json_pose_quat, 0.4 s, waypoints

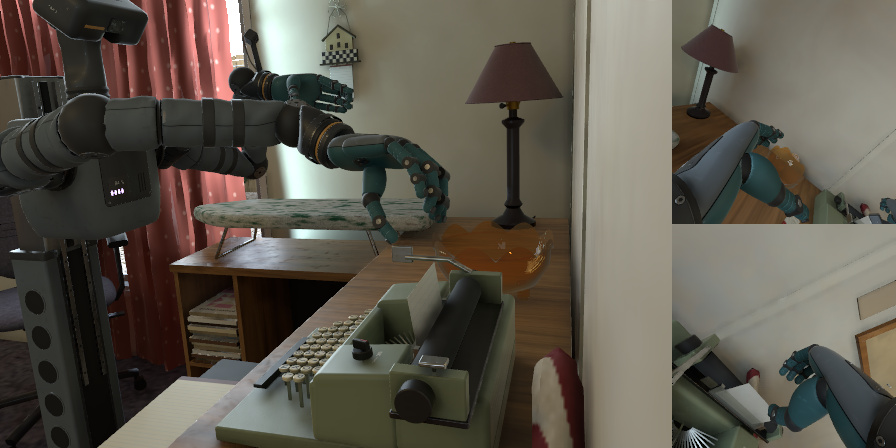R 710 -202 232, 40 -46 -80, 90 5 43, 45, tips 15 17 124, 21 77 125, 4 77 126, -12 78 122, -27 79 110. L 420 242 384, 68 -63 -36, -70 -71 -9, 96, tips 15 12 123, 21 -106 124, 4 -106 125, -13 -107 122, -28 -104 102. Camera 871 -826 374, -37 90 -21, 93 37 -7
{"right": {"position": [0.710, -0.202, 0.232], "rotation": [0.319, 0.690, 0.649, -0.012], "gripper": 0.045, "thumb": [0.015, 0.017, 0.124], "index": [0.021, 0.077, 0.125], "middle": [0.004, 0.077, 0.126], "ring": [-0.012, 0.078, 0.122], "little": [-0.027, 0.079, 0.110]}, "left": {"position": [0.420, 0.242, 0.384], "rotation": [0.181, 0.754, -0.337, 0.534], "gripper": 0.096, "thumb": [0.015, 0.012, 0.123], "index": [0.021, -0.106, 0.124], "middle": [0.004, -0.106, 0.125], "ring": [-0.013, -0.107, 0.122], "little": [-0.028, -0.104, 0.102]}}

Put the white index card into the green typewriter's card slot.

{"right": {"position": [0.657, -0.203, 0.260], "rotation": [0.358, 0.690, 0.628, 0.034], "thumb": [0.015, 0.016, 0.124], "index": [0.021, 0.076, 0.125], "middle": [0.004, 0.077, 0.125], "ring": [-0.012, 0.077, 0.122], "little": [-0.027, 0.080, 0.110]}, "left": {"rotation": [0.180, 0.755, -0.337, 0.533]}}
